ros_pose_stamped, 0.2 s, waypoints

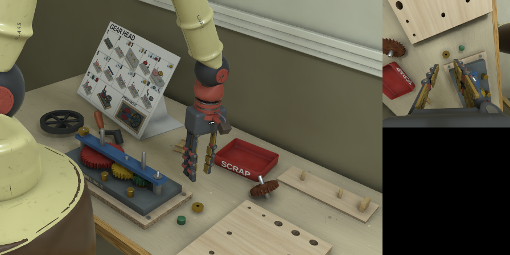R 505 -166 126, 0 2 -100, -91 42 1, 42. Base. Camera -412 -665 823, 76 44 -48, 54 -84 8
pose: {position: {x: 0.5050, y: -0.1663, z: 0.1259}, orientation: {x: -0.540, y: 0.841, z: 0.010, w: 0.005}}
gripper: {position: 0.0418}
base: {forward: 0.0000, left: 0.0000, turn_left: 0.000}

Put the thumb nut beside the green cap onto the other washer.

pose: {position: {x: 0.5051, y: -0.1786, z: 0.0900}, orientation: {x: -0.629, y: 0.778, z: 0.002, w: 0.006}}
